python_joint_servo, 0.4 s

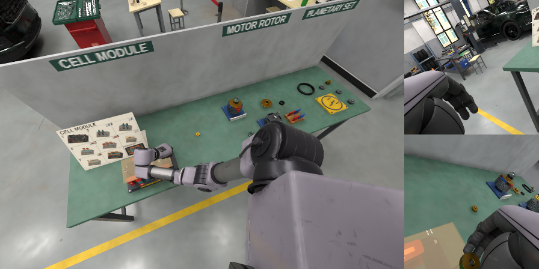R joints 20 1 59 -32 -96 118, 459 -382 949, 1 0 -100, -46 -89 -1, 20, tips 11 29 123, 22 63 124, 5 66 125, -12 43 55, -28 40 50. L joints -57 8 135 -1 -23 18, 231 275 1057, 30 -14 -94, -95 -10 -29, 42, tips 15 -18 124, 23 -75 125, 5 -75 125, -13 -76 122, -34 -76 109. Torso joints 689. Base. Camera 174 -67 1787, 10 -51 -86, -98 -19 0
right.servo_j([0.349, 0.012, 1.035, -0.556, -1.683, 2.061])
right.gripper.move(0.020)
right.move_thumb(0.011, 0.029, 0.123)
right.move_index(0.022, 0.063, 0.124)
right.move_middle(0.005, 0.066, 0.125)
right.move_ring(-0.012, 0.043, 0.055)
right.move_little(-0.028, 0.040, 0.050)
left.servo_j([-1.000, 0.146, 2.349, -0.014, -0.397, 0.310])
left.gripper.move(0.042)
left.move_thumb(0.015, -0.018, 0.124)
left.move_index(0.023, -0.075, 0.125)
left.move_middle(0.005, -0.075, 0.125)
left.move_ring(-0.013, -0.076, 0.122)
left.move_little(-0.034, -0.076, 0.109)
torso.move(0.689)
base.move(0.000, 0.000, 0.000)

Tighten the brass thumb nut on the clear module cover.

right.servo_j([0.405, 0.020, 0.959, -0.491, -1.763, 2.214])
right.gripper.move(0.005)
right.move_thumb(0.022, 0.057, 0.113)
right.move_index(0.021, 0.053, 0.121)
right.move_middle(0.005, 0.050, 0.118)
left.servo_j([-1.004, 0.150, 2.348, -0.018, -0.394, 0.318])
left.move_middle(0.005, -0.074, 0.125)
